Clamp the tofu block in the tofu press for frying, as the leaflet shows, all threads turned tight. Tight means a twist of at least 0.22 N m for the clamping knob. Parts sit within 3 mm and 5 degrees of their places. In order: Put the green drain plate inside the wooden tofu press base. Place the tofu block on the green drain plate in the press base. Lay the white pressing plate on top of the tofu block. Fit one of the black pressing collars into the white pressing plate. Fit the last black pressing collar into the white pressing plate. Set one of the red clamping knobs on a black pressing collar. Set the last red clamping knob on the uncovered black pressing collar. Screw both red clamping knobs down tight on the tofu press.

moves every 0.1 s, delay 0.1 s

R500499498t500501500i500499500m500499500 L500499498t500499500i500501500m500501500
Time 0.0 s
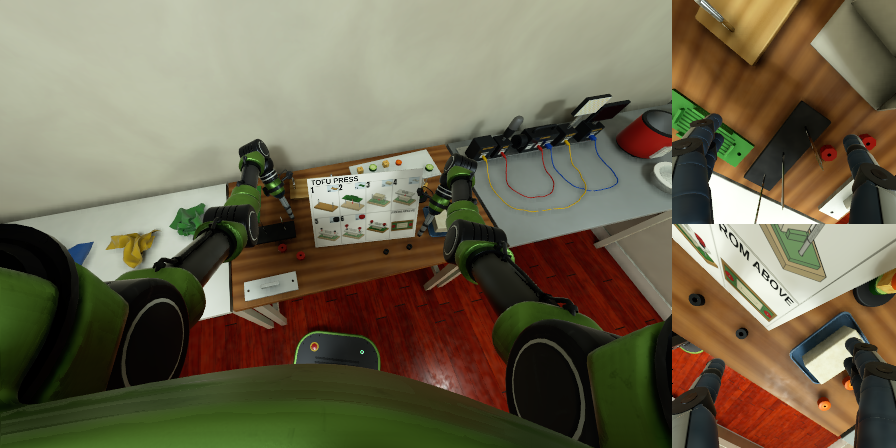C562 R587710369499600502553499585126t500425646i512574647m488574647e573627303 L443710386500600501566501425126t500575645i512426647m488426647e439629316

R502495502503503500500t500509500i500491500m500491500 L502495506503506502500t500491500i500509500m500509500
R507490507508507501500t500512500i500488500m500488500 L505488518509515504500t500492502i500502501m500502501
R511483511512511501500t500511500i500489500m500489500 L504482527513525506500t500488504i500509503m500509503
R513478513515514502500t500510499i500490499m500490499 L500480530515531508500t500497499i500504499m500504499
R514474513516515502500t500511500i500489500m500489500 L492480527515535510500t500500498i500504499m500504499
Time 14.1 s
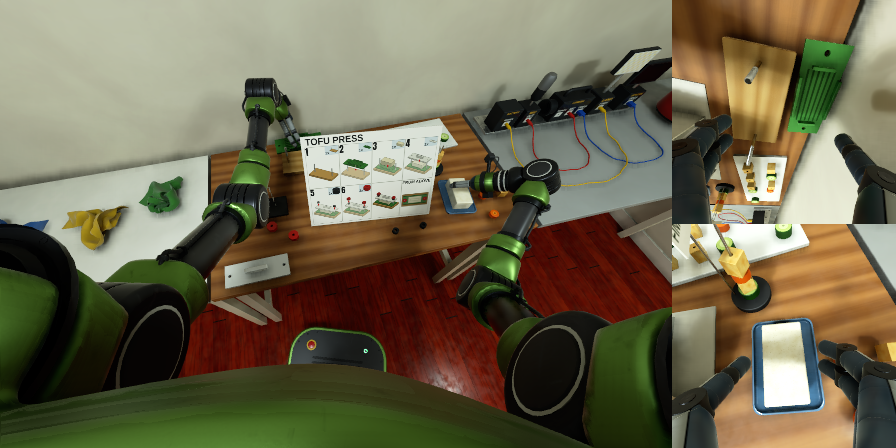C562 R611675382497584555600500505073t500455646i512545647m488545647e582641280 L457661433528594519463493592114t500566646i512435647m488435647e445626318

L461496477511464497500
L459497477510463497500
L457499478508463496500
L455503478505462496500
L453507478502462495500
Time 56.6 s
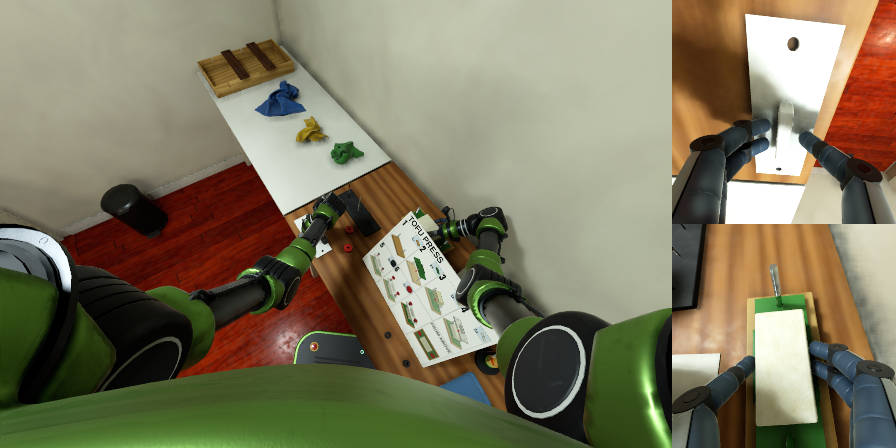C562 R594724366473583548588500548066t500457645i512540646m488540646e581641281 L473732364487597521415500447028t500523645i512478646m488478646e462645289

R498471500t500498500i500504500 Lt500496500i500504500m500504500
R496461509499501497500 Lt500496500i500504500m500504500
R491457518499501494500 Lt500496500i500504500m500504500
R486452526501502491500 Lt500496500i500504500m500504500
R480450527504503490500 Lt500496500i500504500m500504500
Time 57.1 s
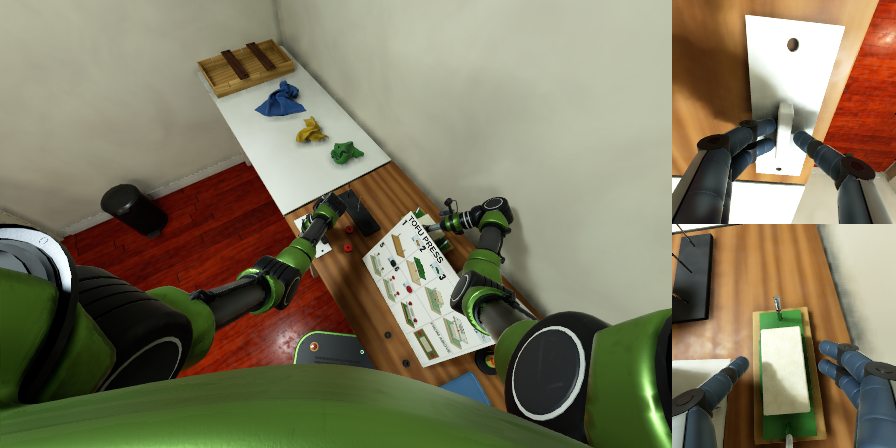C562 R592710370477585547588497547076t500453645i512546646m488545646e577644279 L473732364487597521415500447017t500518645i512484646m488484646e462645289

R473448523507506490500 Lt500496500i500504500m500504500
R468448517510508491500 Lt500496500i500504500m500504500
R464448509512508494500 Lt500501500i500499500m500502500
R463448503512507497500 Lt500493497i500505498m500505498
R463448499511505501500 L499500499t500485493i500511495m500511495
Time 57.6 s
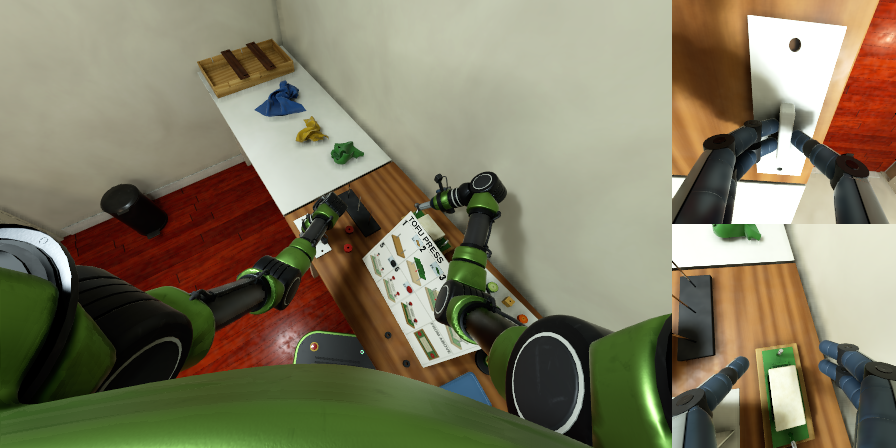C562 R580687379494580559591479537076t500453645i512546646m488545646e567649271 L474732364487597521415500447012t500515646i512486647m488486647e462646289

R464448496509503504500 Lt500479490i500516493m500515493
R464448494506500508500 Lt500481491
R466449492504498512500 Lm500515494
R468450490503496514500
R471453489502495514500
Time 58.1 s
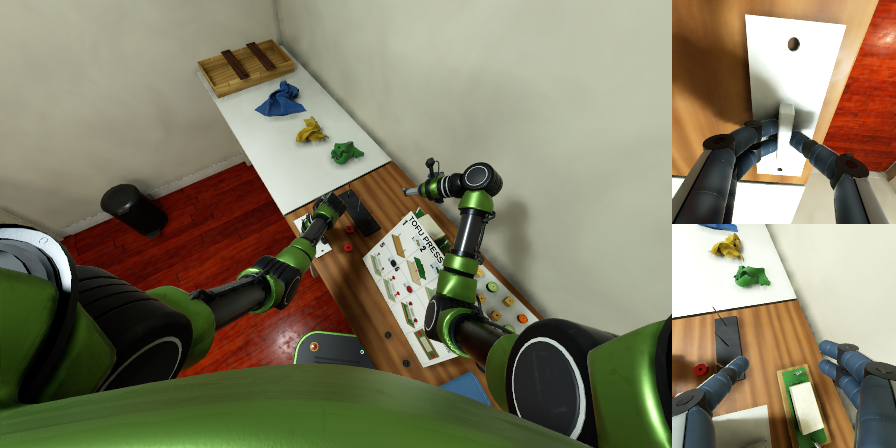C562 R564664378488573567593485532076t500453645i512546646m488545646e563651268 L474732365487597521415500447009t500513644i512487646m488488646e462645289

R475459490501494513500
R480467492501495511500
R488479495501496507500
hold
hold
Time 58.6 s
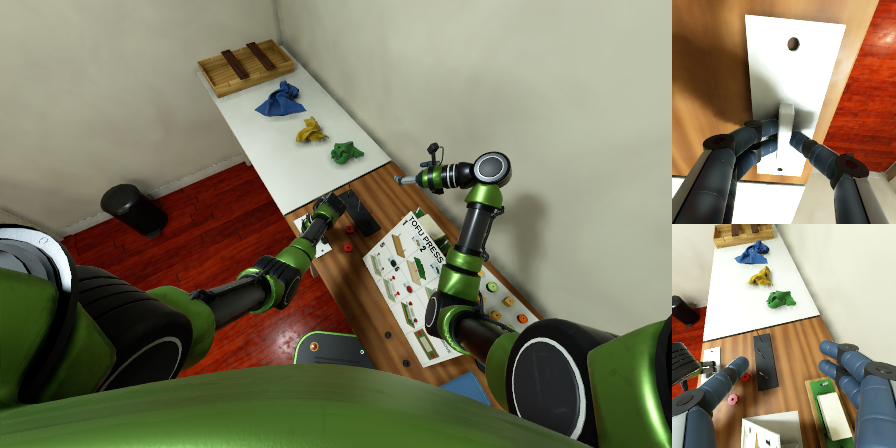C562 R555649374472569567592500539076t500453645i512546646m488545646e564650270 L474732365487597521415500447009t500513644i512487646m488488646e462645289

hold
hold
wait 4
L500487499500501500500
L500476500500503500500
L501473501500508500500
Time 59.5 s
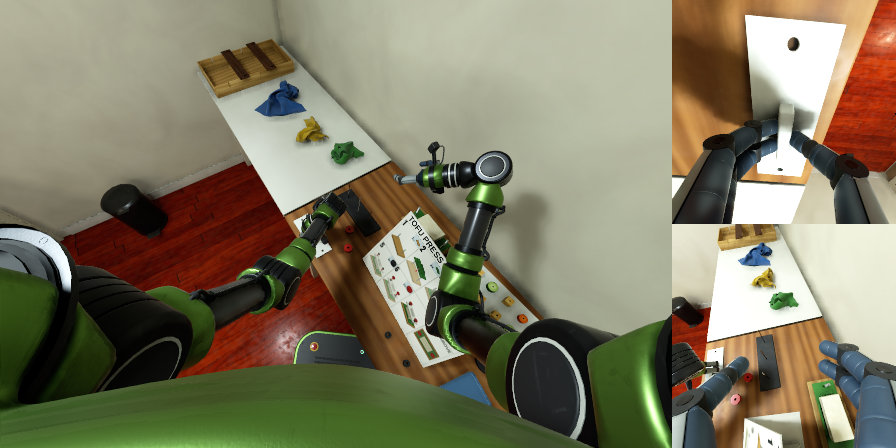C562 R555649374471568567592500539076t500453645i512546646m488545646e564650270 L474730364487597521415500448008t500513644i512487646m488487646e462646287

L502479501500513500500
L504484502500518500500
L505486503500521500500
L506486504500522500500
L506485505500522500500
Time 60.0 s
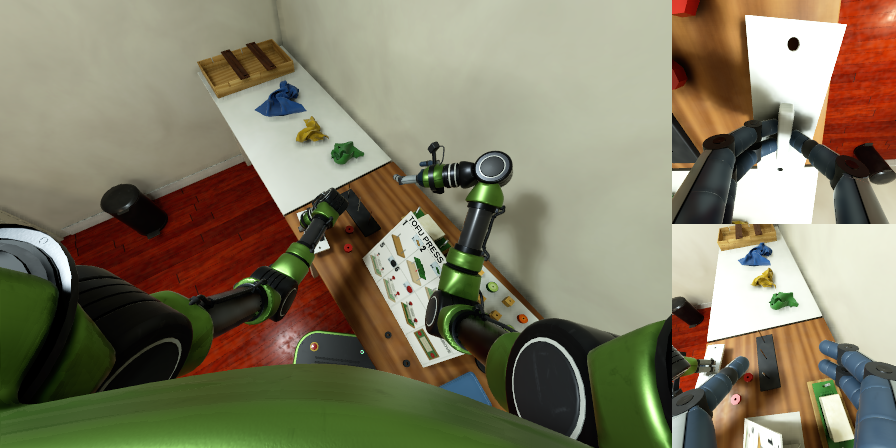C562 R555649374471568567592500539076t500453645i512546646m488545646e564650270 L475721366493597523405500470008t500513644i512487646m488487646e460649282

L506485505501522500500
L507484505501522500500
L507484505500522500500
L507483505500522500500
L507483505500522500500
